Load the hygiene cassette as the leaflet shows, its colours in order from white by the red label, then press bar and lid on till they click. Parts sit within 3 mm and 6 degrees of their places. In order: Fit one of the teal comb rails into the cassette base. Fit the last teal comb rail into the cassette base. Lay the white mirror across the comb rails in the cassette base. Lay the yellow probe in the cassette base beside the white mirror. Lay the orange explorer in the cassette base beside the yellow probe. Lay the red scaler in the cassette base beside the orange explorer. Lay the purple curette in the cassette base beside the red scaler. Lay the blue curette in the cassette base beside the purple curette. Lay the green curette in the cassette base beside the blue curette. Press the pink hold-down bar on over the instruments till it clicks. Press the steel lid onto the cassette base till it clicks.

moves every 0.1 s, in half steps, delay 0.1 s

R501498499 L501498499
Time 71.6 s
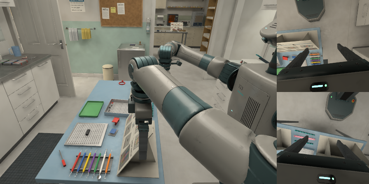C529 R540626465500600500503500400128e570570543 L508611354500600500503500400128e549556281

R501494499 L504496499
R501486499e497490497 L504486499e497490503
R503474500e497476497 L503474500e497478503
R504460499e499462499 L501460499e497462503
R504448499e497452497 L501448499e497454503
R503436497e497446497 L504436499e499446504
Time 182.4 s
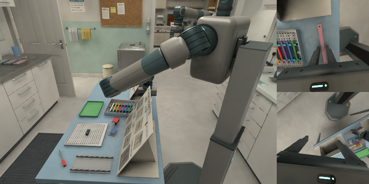C529 R576578574500600500434500425128e651522610 L519675501500600500600500499027e470595433

hold
hold
L501498499500502500473
hold
hold
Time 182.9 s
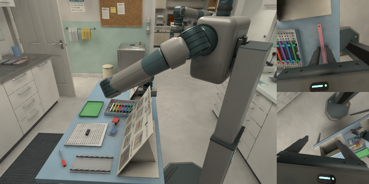C529 R576578574500600500434500425128e651522610 L519676501500600500600500499014e470595433

hold
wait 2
L500476497
L500452497500498500500
L496428496500496500500
L493420493500490500500
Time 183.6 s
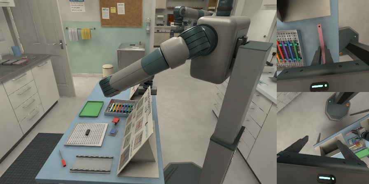C529 R576578574500600500434500425128e651522610 L519669501500600500600500499014e469593433

L484426485500478500500
L476438476500464500500
L466456466499456499500
L457468461500452500500
L453482456499450501500
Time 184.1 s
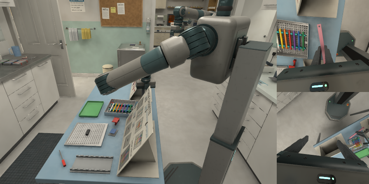C529 R576578574500600500434500425128e651522610 L514657497500600500597500523014e465588426

L450488454499450501500e487486436
L448494456500450500500e490486436
L445496462500450500500e490484439
L442498471500450500500
L439498485500450500500
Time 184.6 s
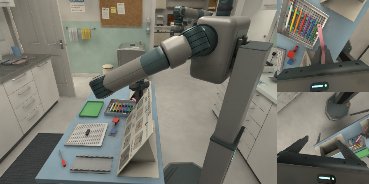C529 R576578574500600500434500425128e651522610 L504656489500600500584500554014e463586415

L442498504500450500500
L446496526500450500500
L455496540499450501500
L459494550500450503500
L459496550500450503500
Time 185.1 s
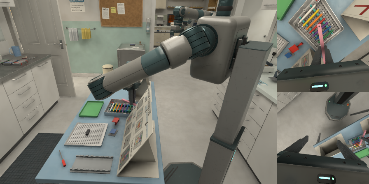C529 R576578574500600500434500425128e651522610 L492656492501600499559500580014e463585412

L456496547501452501500
L451498538501452501500
L445500530501452501500
L439506521501454501500
L438514514501458501500
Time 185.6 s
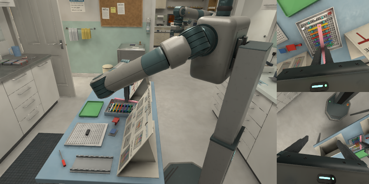C529 R576578574500600500434500425128e651522610 L482656501500600500527500596014e464587418

L448534510501472501500
L459550507
L476548502
L489536500
L499520499
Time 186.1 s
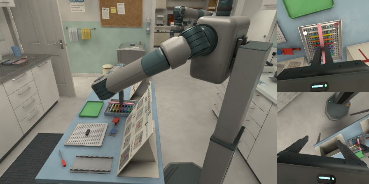C529 R576578574500600500434500425128e651522610 L472664503500600500512500599014e465590418

L501510499
hold
hold
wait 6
L501504499
L501510499
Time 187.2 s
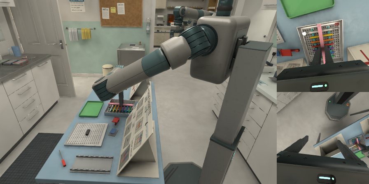C529 R576578574500600500434500425128e651522610 L472666503500600500512500599014e466590419

L503516497
L503516497
L501516499
L501516499
hold
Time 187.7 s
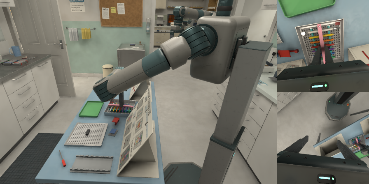C529 R576578574500600500434500425128e651522610 L473669503500600500512500599014e466592419

hold
L500500497
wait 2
L500506497
L500510497
L500516497
L500520497
